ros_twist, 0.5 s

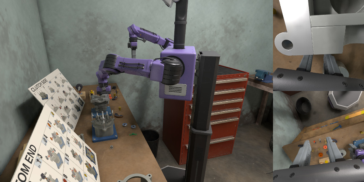R 420 -329 318, 0 0 -100, -39 92 0, 42. L 554 -31 30, 0 0 -100, 95 30 0, 30. Base. Camera 1 1001 534, 27 -90 -34, -96 -28 -1

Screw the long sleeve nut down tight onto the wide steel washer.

right_twist: {linear: {x: 0.000, y: 0.000, z: 0.000}, angular: {x: 0.00, y: 0.00, z: 0.00}}
right_gripper: {position: 0.042}
left_twist: {linear: {x: 0.001, y: 0.001, z: -0.001}, angular: {x: 0.00, y: 0.00, z: 0.00}}
left_gripper: {position: 0.000}
cmd_vel: {linear: {x: 0.000, y: 0.000}, angular: {z: 0.000}}
